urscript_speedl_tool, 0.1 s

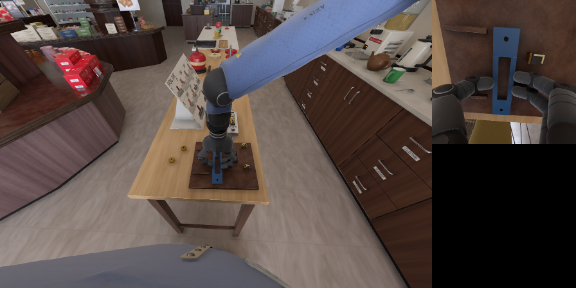R 6 525 360, 0 100 -1, 100 0 -1, 34, tips 0 -30 159, 15 26 160, -15 26 160. Camera 1369, 0 74 68, 100 0 0

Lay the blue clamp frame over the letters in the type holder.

speedl(in_tool([0.051, 0.020, -0.176, 0.00, 0.00, 0.00]), a=5)
rq_move(223)
set_thumb([0.000, 0.000, 0.000])
set_index([0.000, 0.000, 0.000])
set_middle([0.000, 0.000, 0.000])
